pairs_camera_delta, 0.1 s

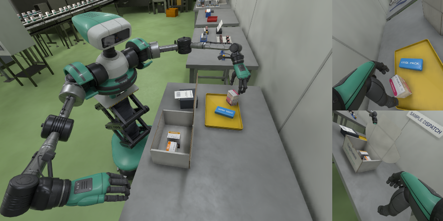R -165 250 480, 27 65 71, 91 -42 3, 68, tips 15 5 125, 21 88 125, 4 88 125, -12 89 122, -27 89 109. L 417 -137 921, 8 73 68, -24 -65 72, 79, tips 15 1 124, 24 -94 126, 7 -94 126, -10 -41 66, -21 -39 60. Base. Camera 684, -8 -73 -68

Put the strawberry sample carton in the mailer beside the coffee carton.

R: position x=+0 y=+0 z=+0 grip=-1 thumb thumb_x=+0 thumb_y=+0 thumb_z=+0 index index_x=+0 index_y=+0 index_z=+0 middle middle_x=+0 middle_y=+0 middle_z=+0 ring ring_x=+0 ring_y=+0 ring_z=+0 little little_x=+0 little_y=+0 little_z=+0 | L: position x=-1 y=+15 z=+13 rotation rx=-0.4 ry=+0.5 rz=+0.3 grip=+1 thumb thumb_x=+0 thumb_y=+0 thumb_z=+0 index index_x=+0 index_y=+0 index_z=+0 middle middle_x=+0 middle_y=+0 middle_z=+0 ring ring_x=+0 ring_y=+0 ring_z=+0 little little_x=+0 little_y=+0 little_z=+0 | base forward=+0 left=+0 turn_left=+0.0
